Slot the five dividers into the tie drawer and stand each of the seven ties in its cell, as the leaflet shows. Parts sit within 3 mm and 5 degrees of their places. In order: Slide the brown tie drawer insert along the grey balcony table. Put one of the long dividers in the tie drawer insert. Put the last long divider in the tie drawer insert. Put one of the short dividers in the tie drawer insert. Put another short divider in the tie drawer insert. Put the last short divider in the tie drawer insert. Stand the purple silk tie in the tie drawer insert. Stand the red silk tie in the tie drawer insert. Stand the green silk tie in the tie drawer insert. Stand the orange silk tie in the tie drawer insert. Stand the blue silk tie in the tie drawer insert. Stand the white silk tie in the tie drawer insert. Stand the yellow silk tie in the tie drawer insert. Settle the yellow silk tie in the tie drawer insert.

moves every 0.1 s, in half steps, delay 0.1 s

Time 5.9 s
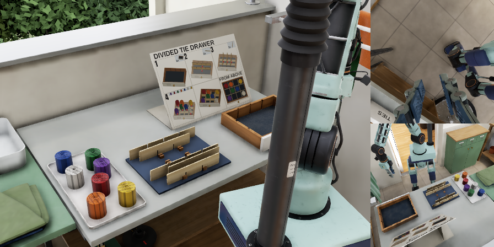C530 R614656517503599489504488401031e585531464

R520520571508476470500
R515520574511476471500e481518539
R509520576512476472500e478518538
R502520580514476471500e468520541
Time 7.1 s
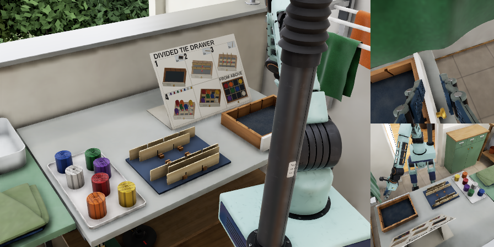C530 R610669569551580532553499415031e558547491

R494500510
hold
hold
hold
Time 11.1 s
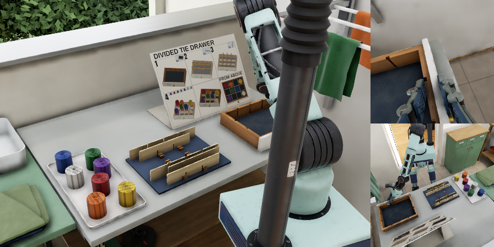C530 R606684571555576534553499415024e545561500

R463502468501528502500
R462502471501526502500
R461502472501526502500
R458502471501528502500
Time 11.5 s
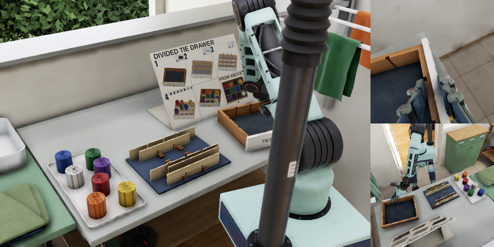C530 R600684565560576523537499407024e544559499

R466502478501524502500
R480502486
hold
hold
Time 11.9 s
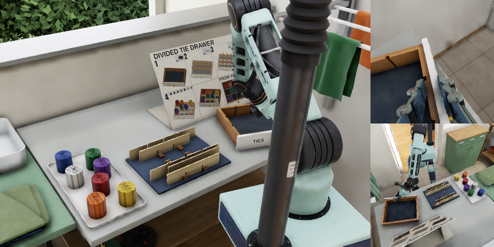C530 R595684561563576516526499404024e542560498

R497502499501504502500
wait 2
R497502499501504502510
R497502499501504502509
hold
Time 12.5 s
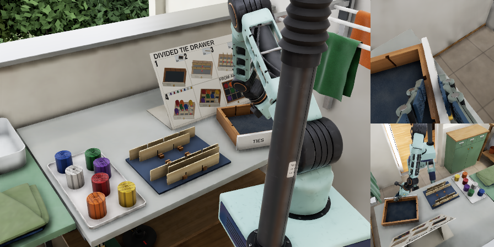C530 R594684561562577516526500403029e542560498

R502500499
R502484499
R500454500
R500434500
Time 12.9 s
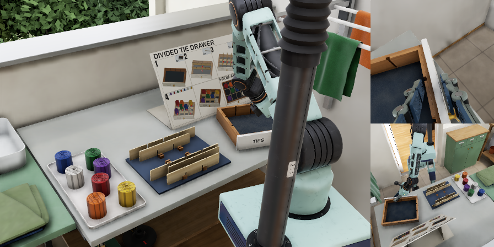C530 R594681561562577516525500403033e543559498

R501432497
R500450500
R500478500
R500496500
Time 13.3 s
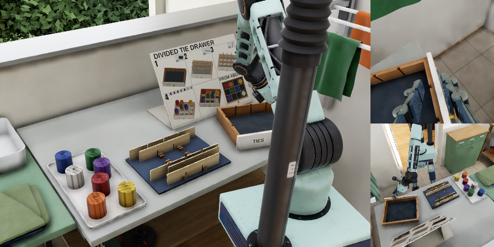C530 R594669561562577516525500403033e546551491

hold
hold
R475502489500498500483
R448504474498496501500
R423504461500494500500e474484471
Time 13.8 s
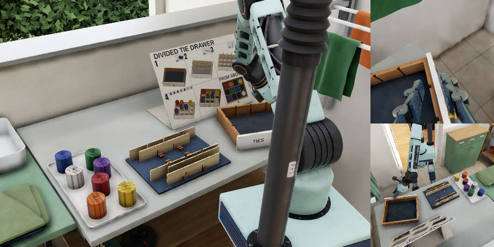C530 R593669560562577516525500403032e545550490

R410504455501492502500e469482467
R406506453498490501500
R402506450498492501500
R403506452498492501500
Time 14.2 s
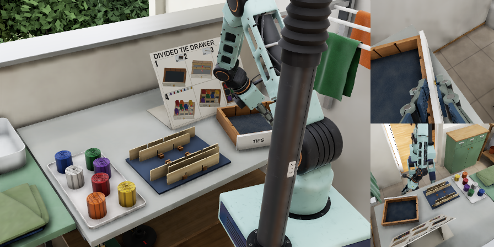C530 R574670551560577520531500405016e538547483

R406506453498492501500
R405508451498492501500
R405508451500492500500
R403506452499492503500e473500474
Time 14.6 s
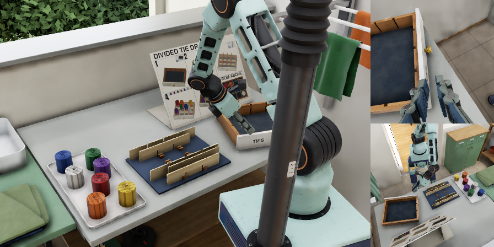C530 R553671540559578523537500407016e529545476

R403506452499492503500e474502475
R403506452498492501500e470506476
R402506450498492501500e465508476
R405506451498492501500e466510478
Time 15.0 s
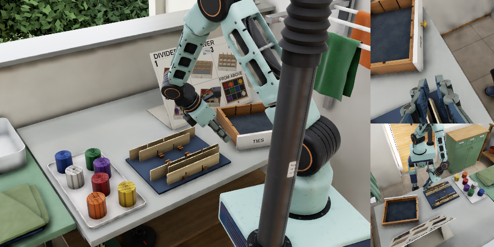C530 R532672529556578527543500410016e523546470

R405506451500490500500e466512478
R402508450498490501500
R403508452499492503500
R403506452499492503500
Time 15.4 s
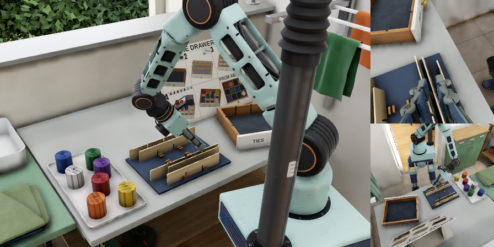C530 R511673518554578531550500413016e515549465

R402506450500490500500
R405506451500490500500
R408506452499492503500
R429504465499494503500
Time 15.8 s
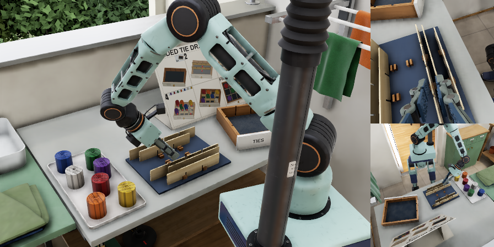C530 R490675507552578534555500417016e506554459

R448504474500494500500
R474504487
hold
hold
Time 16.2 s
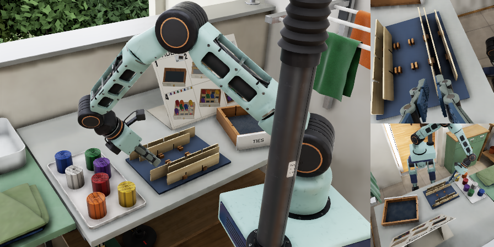C530 R478675501550579536558500419016e501558456

hold
R500500500
R506508503498500501500
R518524508
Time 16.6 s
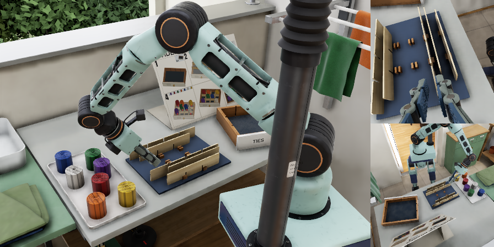C530 R478675501550579536558500419016e501558456

R521536509499500503500
R512542505e492518514
R503532501
R500516500
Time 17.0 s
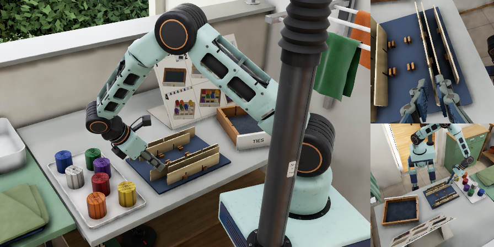C530 R482682502549580535558500419016e501560458

R502502499500500500500
R502500499
hold
R500500500500500500484
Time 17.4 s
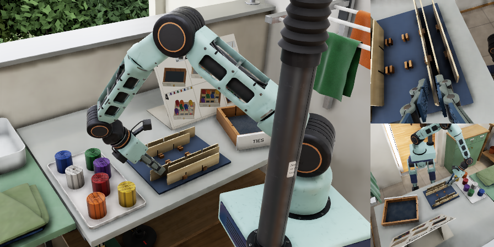C530 R482684502549580535558500419016e500561459

hold
hold
hold
hold
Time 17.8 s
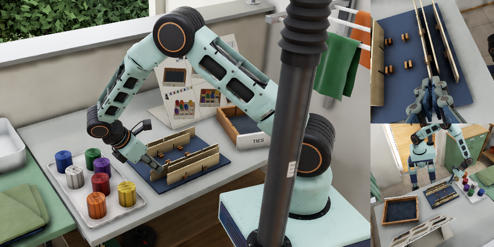C530 R482684502549580535558500419002e500561459

hold
R498482501
R498452501
R506430506
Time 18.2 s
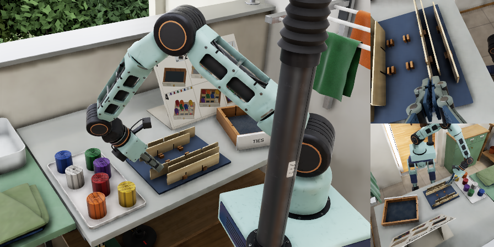C530 R482682502549580535558500419002e501560458

R516422516500502500500
R535440540499506498500
R552472567499510498500
R567494584499512498500
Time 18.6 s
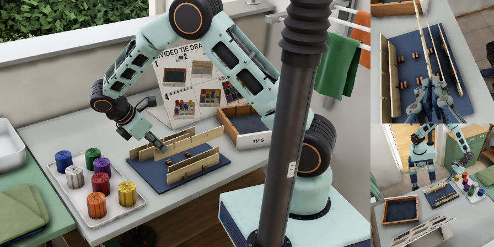C530 R487668509550580534556500417002e508551458

R569500587502510499500
R569500587502508499500e526502545
R570500586502510499500
R570500586500510500500
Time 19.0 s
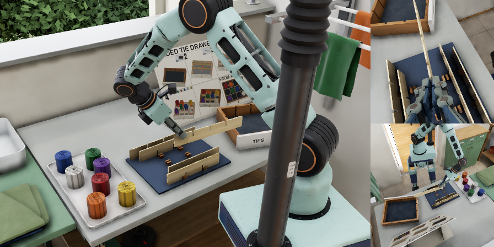C530 R502668528553580529549499413002e514551467

R570498586500510500500
R569498587502510499500
R569500587502510499500
R568500586502508499500
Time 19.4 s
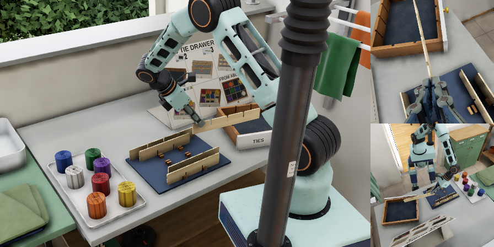C530 R517667547555580525542499409002e519553477

R570500586503508501500
R570500586503510501500
R570498586500510500500e534532555
R568500586500508500500e535536554
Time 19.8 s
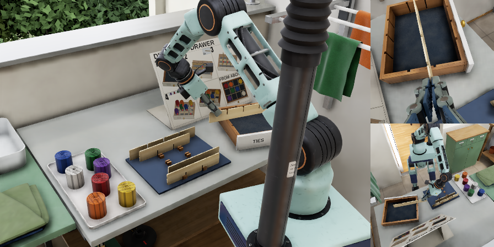C530 R532668566557580521535499406002e524559487

R568500583502508499500e532542551
R560508572502508499500
R541522551502506499500
R520526527
